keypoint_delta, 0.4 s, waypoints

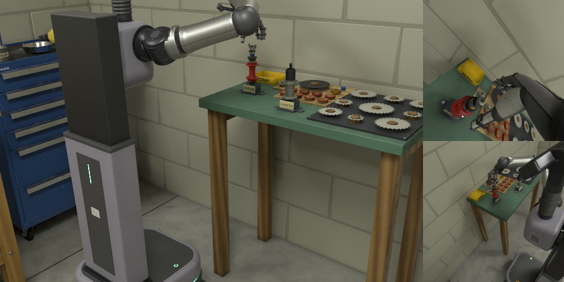R 145 312 1791, 0 100 0, 73 0 68, 81, tips 13 -9 104, 18 87 105, 3 87 105, -11 87 102. Base. Camera 1390, -1 38 92, 100 3 0

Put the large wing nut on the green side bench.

R501526500525499524475500477t499521501i500483500m500483500r500480500 B500500500
